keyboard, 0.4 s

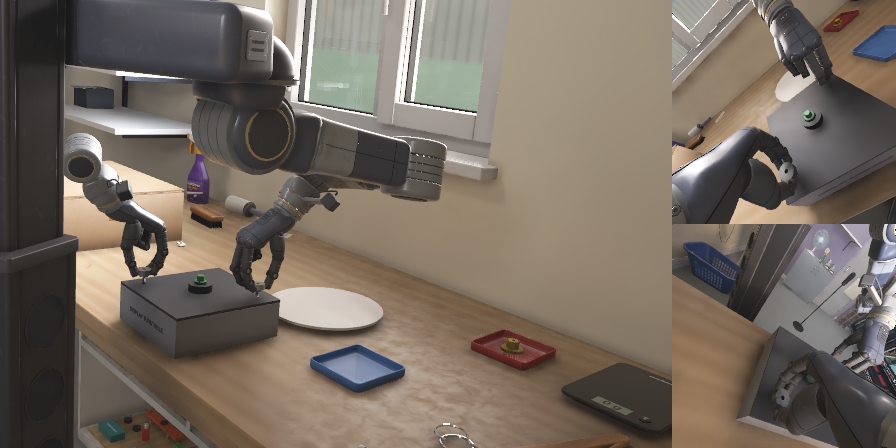R -103 422 1267, 0 100 1, -85 1 -52, 18, tips 15 29 124, 23 61 125, 6 63 125, -10 43 56, -22 42 51. L -318 420 1285, 0 100 0, -73 0 -68, 18, tips 15 -31 124, 23 -64 125, 6 -63 125, -10 -43 56, -22 -42 51. Base. Camera 523, 2 23 97, 100 -9 0

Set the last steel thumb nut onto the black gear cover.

R> f3 w1 x15 L> x15
